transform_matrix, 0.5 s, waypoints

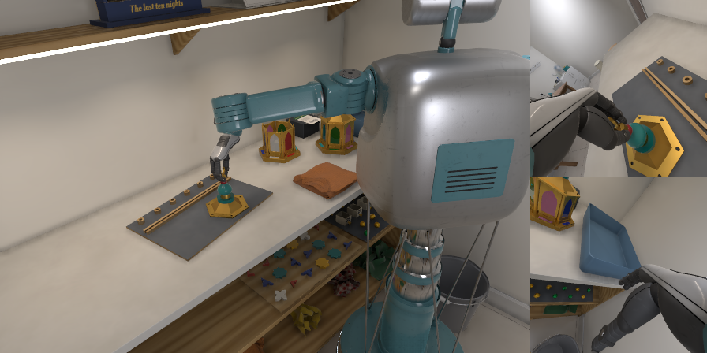R 399 -253 142, 0 0 -100, 100 0 0, 96, tips 15 -12 123, 21 106 124, 4 106 125. L 207 599 129, 0 0 -100, 86 -51 0, 10, tips 16 -34 124, 22 -59 125, 4 -59 125. Base. Camera -878 512 733, 87 -4 -50, -8 -100 -6
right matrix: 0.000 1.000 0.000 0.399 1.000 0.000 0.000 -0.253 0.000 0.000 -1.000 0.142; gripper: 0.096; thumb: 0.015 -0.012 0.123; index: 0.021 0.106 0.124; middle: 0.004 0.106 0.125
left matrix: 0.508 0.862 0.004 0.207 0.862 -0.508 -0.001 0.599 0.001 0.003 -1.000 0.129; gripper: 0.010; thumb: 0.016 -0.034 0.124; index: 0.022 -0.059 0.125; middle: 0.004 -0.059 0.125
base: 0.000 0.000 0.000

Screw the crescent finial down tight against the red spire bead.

left matrix: 0.979 0.204 -0.004 0.207 0.204 -0.979 -0.006 0.597 -0.005 0.005 -1.000 0.128; gripper: 0.000; thumb: 0.016 -0.050 0.118; index: 0.021 -0.049 0.122; middle: 0.005 -0.055 0.123
